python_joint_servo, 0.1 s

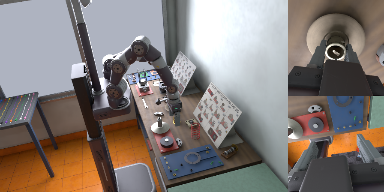R joints 27 19 21 115 0 26 -27, 355 -336 316, 0 0 -100, 0 -100 0, 94. L joints 0 78 20 60 -1 22 -64, 508 189 34, 1 1 -100, -91 -42 -1, 45. Torso joints 873. Base. Camera 31 -1407 1188, 13 84 -53, 97 -22 -11
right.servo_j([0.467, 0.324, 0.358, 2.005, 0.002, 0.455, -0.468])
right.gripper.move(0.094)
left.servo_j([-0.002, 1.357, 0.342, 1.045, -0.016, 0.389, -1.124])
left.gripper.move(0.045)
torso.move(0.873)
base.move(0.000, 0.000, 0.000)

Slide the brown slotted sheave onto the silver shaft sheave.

left.servo_j([0.000, 1.361, 0.341, 1.042, -0.016, 0.391, -1.125])
left.gripper.move(0.035)
